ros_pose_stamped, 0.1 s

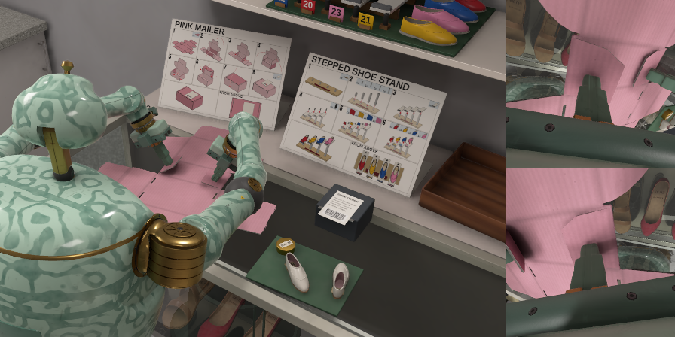R 626 -26 20, -3 42 -91, 7 -90 -43, 0. L 615 129 33, 3 -51 -86, 7 -86 51, 0. Base. Camera -617 -700 1105, 73 33 -60, 42 -91 2
right_pose: {position: {x: 0.6265, y: -0.0260, z: 0.0198}, orientation: {x: -0.975, y: -0.038, z: 0.009, w: 0.218}}
right_gripper: {position: 0.0000}
left_pose: {position: {x: 0.6147, y: 0.1292, z: 0.0329}, orientation: {x: 0.964, y: 0.038, z: 0.007, w: 0.264}}
left_gripper: {position: 0.0000}
base: {forward: 0.0000, left: 0.0000, turn_left: 0.000}

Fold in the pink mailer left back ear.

right_pose: {position: {x: 0.6205, y: -0.0330, z: 0.0351}, orientation: {x: -0.974, y: -0.038, z: 0.011, w: 0.221}}
left_pose: {position: {x: 0.6168, y: 0.1174, z: 0.0177}, orientation: {x: 0.975, y: 0.039, z: 0.006, w: 0.217}}
left_gripper: {position: 0.0004}
base: {forward: 0.0000, left: 0.0001, turn_left: 0.001}
